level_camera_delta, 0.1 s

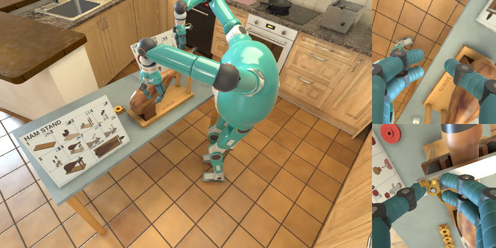R -10 669 1244, 0 100 -1, 47 0 -88, 18, tips 0 -18 146, 12 16 147, -12 17 147. L -117 619 698, 2 100 1, -94 2 33, 24, tips 0 21 146, 12 -20 146, -12 -20 146. Base. Camera 1788, 3 75 66, 100 -5 0

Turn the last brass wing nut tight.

R501500498500548499499t500501500i500500500m500499499 L500500500500500500499t500500500i500500500m500500500 B500500500
